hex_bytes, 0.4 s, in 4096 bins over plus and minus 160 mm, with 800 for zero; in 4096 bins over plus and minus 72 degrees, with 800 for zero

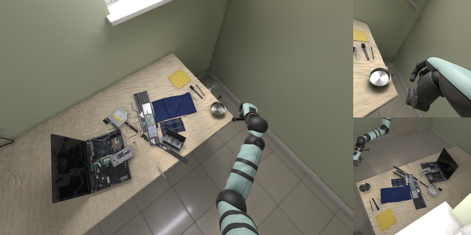R 368 743 328, 4 99 13, 32 -14 94, 5, tips 15 32 108, 22 61 109, 5 44 74, -11 40 66, -27 37 59. Base. Camera 1726, 0 93 38, 100 0 0

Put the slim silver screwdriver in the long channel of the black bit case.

85F7898178097F87B7EC97FE7D38027FF82880180080080080080080080080080080F7F7800
